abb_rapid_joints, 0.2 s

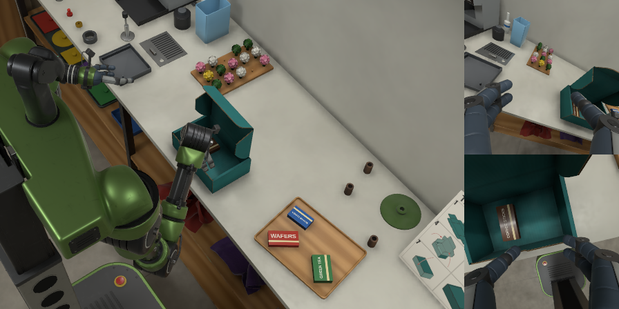R joints -33 10 116 20 -88 134, 483 63 124, 25 -4 -97, -16 -99 0, 66, tips 0 -42 145, 12 41 147, -12 42 147. L joints 67 -6 128 93 -109 66, 407 421 226, 88 -7 -46, 11 -93 35, 92, tips 0 55 145, 12 -54 147, -12 -54 146. Torso joints 590. Base. Camera -167 -820 1679, 38 44 -81, 80 -60 5
T_ROB_R: MoveAbsJ [-33.3,10.0,116.0,20.2,-88.0,133.9], vmax, fine, tool0;
T_ROB_R: g_MoveTo 66.4;
T_ROB_R: Set_thumb [0.0,-42.2,145.3];
T_ROB_R: Set_index [11.5,41.1,146.6];
T_ROB_R: Set_middle [-11.5,41.6,146.7];
T_ROB_L: MoveAbsJ [66.7,-6.5,128.4,93.3,-109.0,66.3], vmax, fine, tool0;
T_ROB_L: g_MoveTo 91.9;
T_ROB_L: Set_thumb [0.0,55.3,145.3];
T_ROB_L: Set_index [11.5,-53.6,146.6];
T_ROB_L: Set_middle [-11.5,-53.8,146.4];
Set_torso [590.2];
Set_base [0.0,0.0,0.0];

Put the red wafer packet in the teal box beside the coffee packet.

T_ROB_R: MoveAbsJ [-25.3,3.9,124.1,20.9,-90.8,133.5], vmax, fine, tool0;
T_ROB_R: g_MoveTo 66.5;
T_ROB_R: Set_thumb [0.0,-42.5,145.3];
T_ROB_R: Set_index [11.5,41.4,146.6];
T_ROB_R: Set_middle [-11.5,41.9,146.7];
T_ROB_L: g_MoveTo 92.4;
T_ROB_L: Set_thumb [0.0,54.9,145.2];
T_ROB_L: Set_index [11.5,-54.0,146.6];
T_ROB_L: Set_middle [-11.5,-53.8,146.2];
Set_base [0.1,0.0,0.0];
